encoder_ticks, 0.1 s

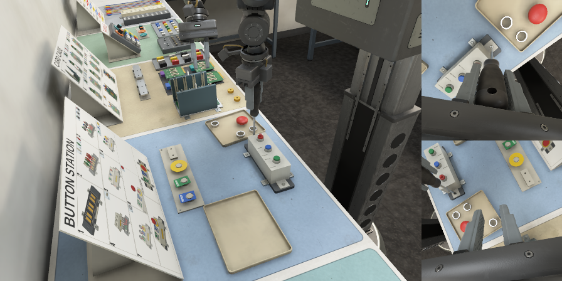R joints 92 59 -97 133 -51 -5 91, 431 -206 237, 19 52 -83, 94 -34 0, 24. L joints 103 -14 -114 112 -60 3 -26, 344 -46 165, -1 0 -100, -87 -50 0, 33. Torso joints 858. Base. Camera 717 589 617, -27 -73 -62, -91 40 -8
3090,2723,943,3562,1463,1993,3085,24,3224,1892,751,3322,1364,2079,1748,33,858,0,0,2048

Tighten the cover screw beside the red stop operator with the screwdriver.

3090,2725,943,3562,1463,1994,3084,24,3247,1877,724,3329,1404,2078,1411,0,858,0,0,2048
